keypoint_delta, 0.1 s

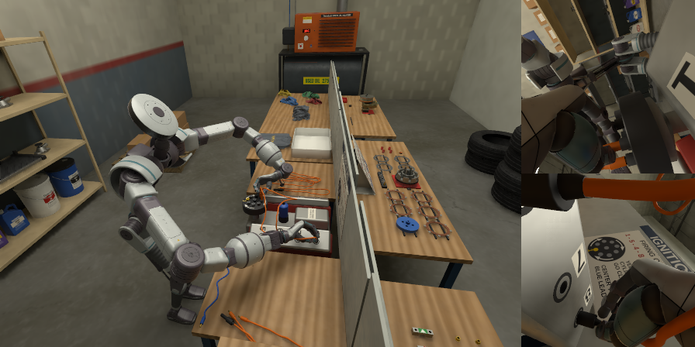R 241 1055 1074, 87 49 -11, 38 -49 79, 3, tips 25 42 154, 33 68 154, 9 64 155. L -37 983 1394, -22 17 -96, 97 18 -19, 5, tips 19 -47 152, 37 -70 155, 8 -74 156. Base. Camera 1148, -2 52 85, 100 4 0

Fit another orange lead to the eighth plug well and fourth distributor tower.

R498488494502497504499502497t497508498i500500500m499496498 L500502501498499501506501500t510453474i490527487m499529484 B500500500
